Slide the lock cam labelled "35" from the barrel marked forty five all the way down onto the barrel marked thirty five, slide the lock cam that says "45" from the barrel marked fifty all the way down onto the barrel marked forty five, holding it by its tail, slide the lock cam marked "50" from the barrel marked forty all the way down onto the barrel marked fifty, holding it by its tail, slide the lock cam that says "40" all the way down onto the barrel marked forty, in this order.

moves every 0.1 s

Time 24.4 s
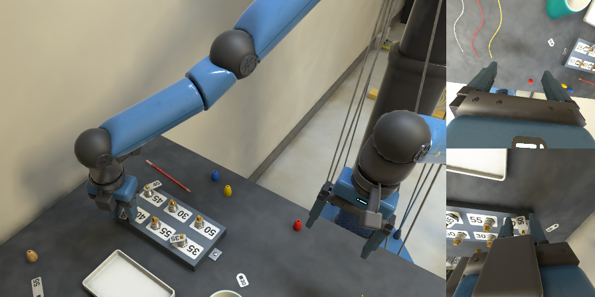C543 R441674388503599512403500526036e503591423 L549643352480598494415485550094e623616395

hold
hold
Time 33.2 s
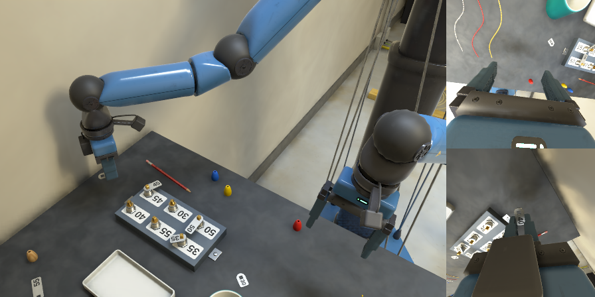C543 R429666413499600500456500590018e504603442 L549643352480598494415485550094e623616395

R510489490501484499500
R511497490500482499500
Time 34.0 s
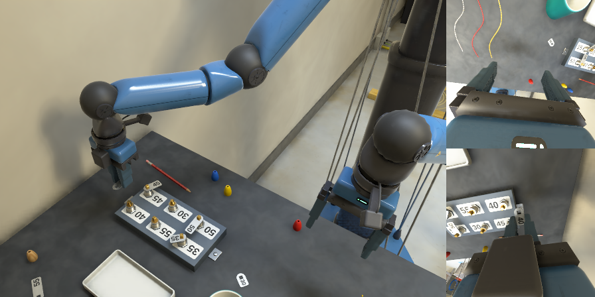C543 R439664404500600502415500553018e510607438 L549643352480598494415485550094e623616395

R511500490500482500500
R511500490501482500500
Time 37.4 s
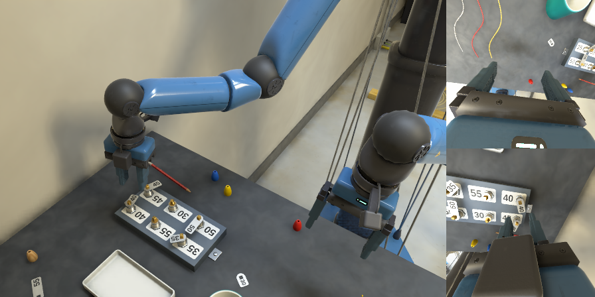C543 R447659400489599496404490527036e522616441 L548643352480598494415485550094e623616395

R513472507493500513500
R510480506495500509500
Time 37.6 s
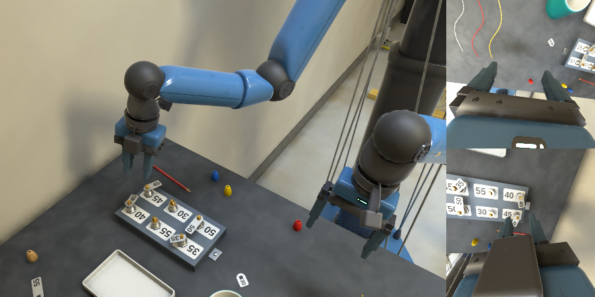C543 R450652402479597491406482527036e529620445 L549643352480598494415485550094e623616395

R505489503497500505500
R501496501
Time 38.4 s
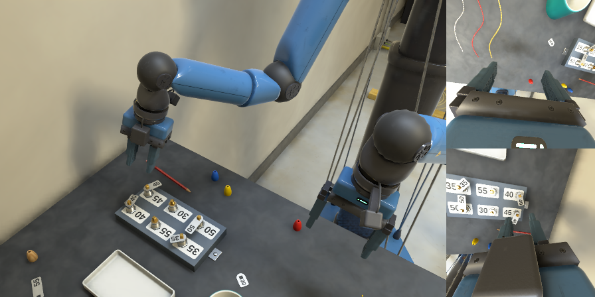C543 R451649403474596488406479528036e531622446 L549643352480598494415485550094e623616395

hold
hold
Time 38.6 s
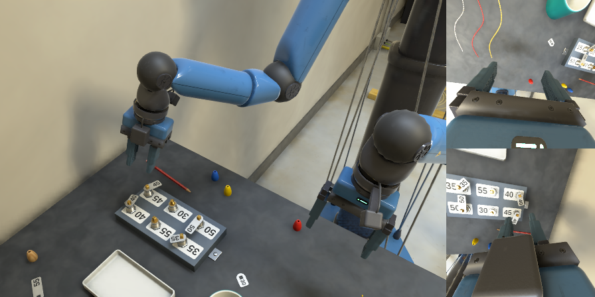C543 R451649403474596488406479528036e531622446 L549643352480598494415485550094e623616395

hold
hold
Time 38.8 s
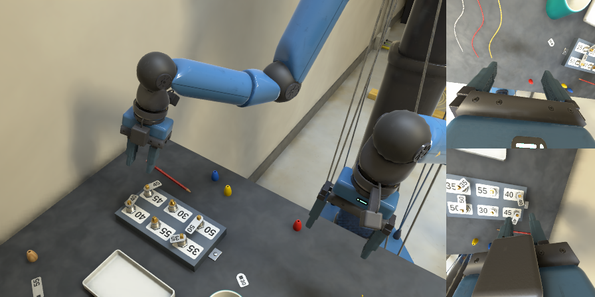C543 R451649403475596488406479528036e531622446 L549643352480598494415485550094e623616395

hold
hold
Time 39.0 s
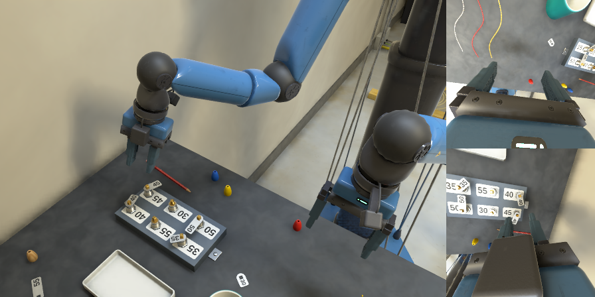C543 R451649403474596488406479528036e531622446 L549643352480598494415485550094e623616395

done
